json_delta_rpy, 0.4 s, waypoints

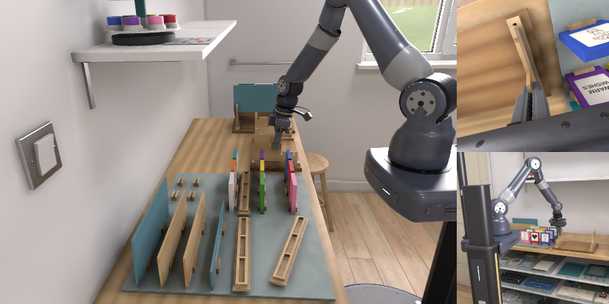R 382 -330 95, 18 -3 -98, 13 99 -1, 4. Base. Camera 595 812 581, -3 -91 -40, -100 5 -2

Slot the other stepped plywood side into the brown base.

{"arm": {"position": {"x": -2.8, "y": -1.2, "z": -6.3}, "rotation": {"roll": 0.7, "pitch": 0.4, "yaw": -0.2}, "grip": 0.00}, "base": {"forward": -0.1, "left": 0.0, "turn_left": 0.0}}
